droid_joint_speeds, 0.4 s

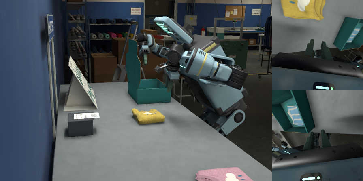R joints 133 80 -70 126 127 -90 54, 363 -278 188, 1 47 -88, 0 -88 -47, 22. L joints 135 84 -79 107 -60 99 31, 416 400 163, 0 -41 -91, 0 -91 41, 24. Torso joints 306. Base. Camera 912 1805 515, -22 -95 -24, -97 22 0

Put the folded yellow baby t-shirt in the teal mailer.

[-0.02, 0.00, 0.02, 0.00, -0.01, 0.00, 0.00, 0.80, -0.13, -0.11, -0.12, -0.77, -0.01, 0.08, -0.65, 0.78, 0.002, 0.000, 0.000, 0.000]
